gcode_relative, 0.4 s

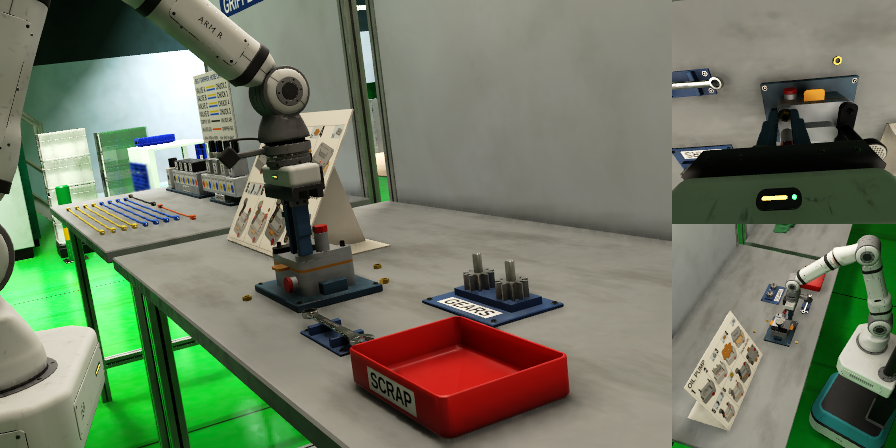R 482 135 86, 0 0 -100, -26 97 0, 18. Camera 355 -971 301, 16 97 -17, 97 -18 -13

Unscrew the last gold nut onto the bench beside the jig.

G91 G1 X9.9 Y11.5 Z-0.2 A0.2 B-0.1 C-0.1 S17.0
